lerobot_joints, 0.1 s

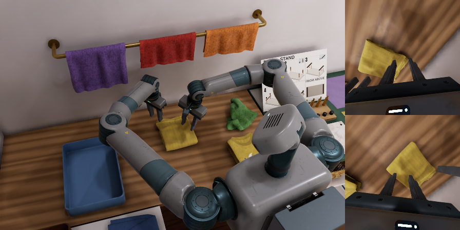R joints 93 18 -100 98 -96 76 -38, 619 -5 909, 13 6 -99, 87 47 15, 44. L joints 93 24 -102 75 95 -71 -11, 743 115 905, 11 -12 -99, 88 47 3, 44. Torso joints 686. Base. Camera -296 503 2099, 62 -29 -73, -42 -91 0
{"right_j1.pos": 93.2, "right_j2.pos": 18.1, "right_j3.pos": -99.7, "right_j4.pos": 98.0, "right_j5.pos": -95.6, "right_j6.pos": 76.1, "right_j7.pos": -37.5, "right_grip.pos": 34, "left_j1.pos": 93.2, "left_j2.pos": 23.9, "left_j3.pos": -102.1, "left_j4.pos": 75.3, "left_j5.pos": 95.2, "left_j6.pos": -70.7, "left_j7.pos": -11.2, "left_grip.pos": 34, "t1.pos": 686.3, "forward.pos": 0.0, "left.pos": 0.0, "turn_left.pos": 0.0}

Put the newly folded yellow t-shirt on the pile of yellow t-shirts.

{"right_j1.pos": 93.3, "right_j2.pos": 12.9, "right_j3.pos": -100.4, "right_j4.pos": 94.5, "right_j5.pos": -94.1, "right_j6.pos": 77.9, "right_j7.pos": -47.2, "right_grip.pos": 34, "left_j1.pos": 92.5, "left_j2.pos": 23.0, "left_j3.pos": -101.9, "left_j4.pos": 73.6, "left_j5.pos": 95.9, "left_j6.pos": -70.9, "left_j7.pos": -0.9, "left_grip.pos": 34, "t1.pos": 686.3, "forward.pos": 0.1, "left.pos": 0.1, "turn_left.pos": 0.0}
